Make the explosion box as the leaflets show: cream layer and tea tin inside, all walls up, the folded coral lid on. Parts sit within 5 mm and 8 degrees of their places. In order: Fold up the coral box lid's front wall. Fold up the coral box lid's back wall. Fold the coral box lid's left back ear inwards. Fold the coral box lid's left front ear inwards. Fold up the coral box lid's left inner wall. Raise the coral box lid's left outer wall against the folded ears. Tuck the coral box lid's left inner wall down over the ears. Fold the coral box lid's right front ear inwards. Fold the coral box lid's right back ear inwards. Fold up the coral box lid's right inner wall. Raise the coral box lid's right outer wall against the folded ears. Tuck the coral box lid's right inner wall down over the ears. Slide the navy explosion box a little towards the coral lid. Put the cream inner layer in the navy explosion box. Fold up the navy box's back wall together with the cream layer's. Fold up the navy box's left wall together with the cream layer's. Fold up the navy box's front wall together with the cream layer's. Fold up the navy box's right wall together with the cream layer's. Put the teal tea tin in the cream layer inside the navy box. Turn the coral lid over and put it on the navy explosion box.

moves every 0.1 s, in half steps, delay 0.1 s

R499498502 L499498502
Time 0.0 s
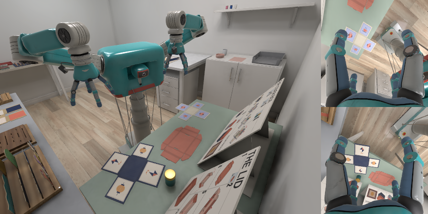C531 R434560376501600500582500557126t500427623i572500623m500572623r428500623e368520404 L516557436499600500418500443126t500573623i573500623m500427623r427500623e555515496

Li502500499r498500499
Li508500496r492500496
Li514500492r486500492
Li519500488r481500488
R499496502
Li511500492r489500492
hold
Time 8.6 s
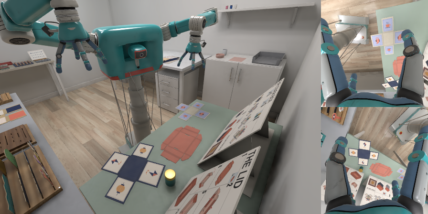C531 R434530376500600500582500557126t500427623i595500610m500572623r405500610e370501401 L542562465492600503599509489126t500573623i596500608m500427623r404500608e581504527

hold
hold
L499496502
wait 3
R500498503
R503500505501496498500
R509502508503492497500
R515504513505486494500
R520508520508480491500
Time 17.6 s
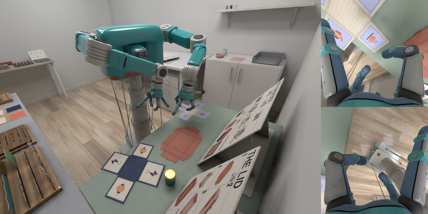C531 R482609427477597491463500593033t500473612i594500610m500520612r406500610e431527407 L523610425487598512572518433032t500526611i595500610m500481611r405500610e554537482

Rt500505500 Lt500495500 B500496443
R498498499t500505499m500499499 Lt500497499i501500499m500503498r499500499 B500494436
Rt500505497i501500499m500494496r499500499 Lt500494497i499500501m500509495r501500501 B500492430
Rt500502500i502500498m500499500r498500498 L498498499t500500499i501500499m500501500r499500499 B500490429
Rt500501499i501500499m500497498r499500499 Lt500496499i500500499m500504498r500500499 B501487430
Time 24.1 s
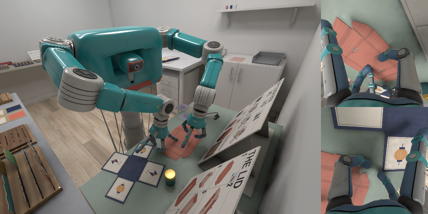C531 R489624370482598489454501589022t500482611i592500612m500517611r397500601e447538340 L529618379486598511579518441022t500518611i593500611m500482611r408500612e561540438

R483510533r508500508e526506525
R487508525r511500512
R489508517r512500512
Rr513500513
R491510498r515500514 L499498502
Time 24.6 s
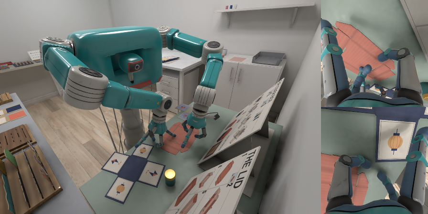C531 R488624376482598489454502589022t500482611i592500612m500517611r396500600e449537341 L530618379486598511579518441022t500518611i593500611m500482611r408500612e561540438

R493510489r516500515
R492510491r518500515
Rr519500516 L498498499
Rr520500517
Rr522500517
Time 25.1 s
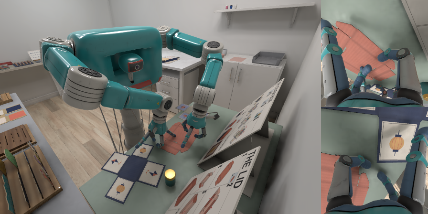C531 R489624375482598489452501588022t500482611i592500612m500517611r397500602e449537341 L529618379486598511579518441022t500518611i593500611m500482611r408500612e561540438

Rr523500518
Rr525500518
Rr526500519 L506512502500498500500
R490512494r527500519 L516540509500494503500
R490512494r528500519 L515550510500494503500
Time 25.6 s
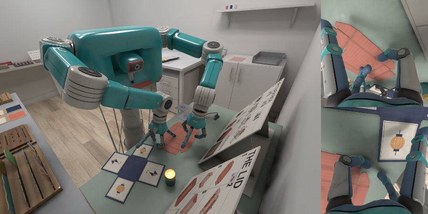C531 R489624375483598490452501588022t500482611i592500612m500517611r399500603e449537341 L530620380486598511580518442022t500518611i593500611m500482611r408500612e561543439

R488510495 L508536506
Rr529500519 L499518502
R487512494r529500519 L497506500
Rr529500519
Rr530500519
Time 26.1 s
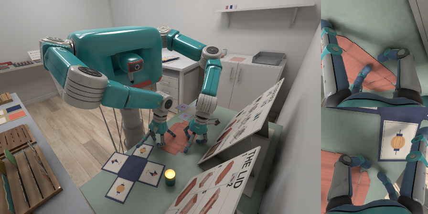C531 R489624375483598490452501588022t500482611i592500612m500517611r400500605e449537341 L532627381485598510581518444021t500517611i593500611m500482611r408500612e561546439

Lt500501501
R488512495r531500520 L495502503
Rr532500520 L489502507t500502501
R490512497 L487502510
Rr532500520 L487502510t500502502e501496498
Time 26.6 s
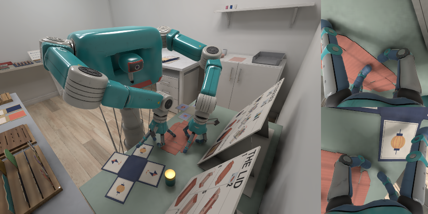C531 R490624375483598490452501588022t500482611i592500612m500517611r401500605e449537341 L531627381485598510581518444021t500517610i593500611m500482611r408500612e561546440

R490512494r530500519 L488502508503500503500
R490512494r531500519 L492500506506500508500
Rr531500519 L493500505508500512500
R488512495 L493498505510500513500
R488512495r532500519 L495496503511500515500t500498501
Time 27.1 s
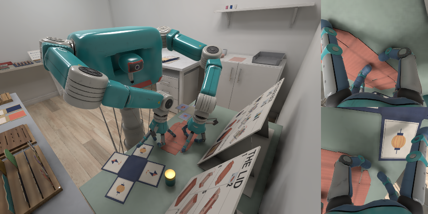C531 R490624375483598490452501588022t500482611i592500612m500517611r402500606e449537341 L530626382480597513580524445024t500520611i593500611m500482611r408500612e560547439

Rr532500520 L496494505511502515500
L496494505510502513500t500497500
Rr533500520 L495492503510500513500t500496499
L493492505510500513500t500495498
Rr531500519 L491490505508500512500
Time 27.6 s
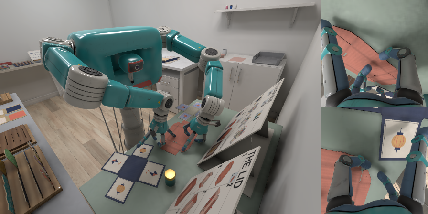C531 R490623376483598490452501588022t500482611i592500612m500517611r403500608e449537341 L530625383468592521576538448025t500521614i593500611m500482611r408500612e558549438

R490514494 L491490505508500512500t500494497
R490514494r531500518 L489490504508502512500t500493496
L488490505507502511500t500493495
Rr530500517 L484490507507500511500t500492495
L481490510505500509500t500492495
